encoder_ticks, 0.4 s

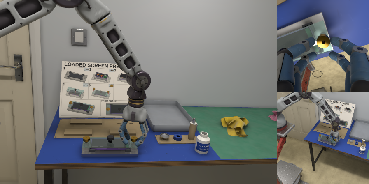R joints 78 53 92 0 36 32, 368 -599 59, 0 1 -100, -33 -94 0, 30, tips 18 -23 146, 18 23 147, -18 22 147, -18 -23 147. Torso joints 487. Base. Camera -488 -453 540, 94 -17 -31, -15 -99 8
2936,2648,3089,2045,2458,2407,30,18,-23,146,18,23,147,-18,22,147,-18,-23,147,487,0,0,2048

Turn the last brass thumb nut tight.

2938,2665,3049,2047,2480,1803,30,18,-23,146,18,23,147,-18,22,147,-18,-23,146,487,0,0,2048
